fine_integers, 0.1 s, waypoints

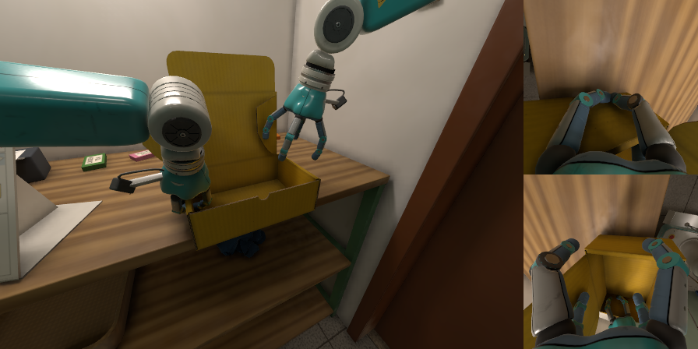R 520 -194 976, 24 19 -95, -79 61 -8, 110, tips 0 -62 123, 62 0 123, 0 61 123, -60 0 124. L 497 44 876, 42 16 -89, 36 88 32, 9, tips 0 7 123, 9 0 122, 0 -16 123, -23 0 124. Base. Head -16 28. Camera 162 -25 1102, 85 -24 -46, -27 -96 0
52021,-19443,97563,-12722,25373,861,10952,0,-6152,12286,6182,0,12309,0,6141,12332,-5993,0,12398,49663,4424,87572,5969,26653,3541,894,0,651,12302,855,0,12222,0,-1583,12310,-2264,0,12395,0,0,0,-2756,4845

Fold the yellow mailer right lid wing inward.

54325,-18777,97395,-12749,25368,868,11088,0,-6161,12282,6263,0,12246,0,6222,12347,-6521,0,12293,49510,4706,85730,5914,26332,3752,0,100,100,12018,274,0,11950,0,-769,11967,-1162,0,11987,-5,0,0,-2866,4817
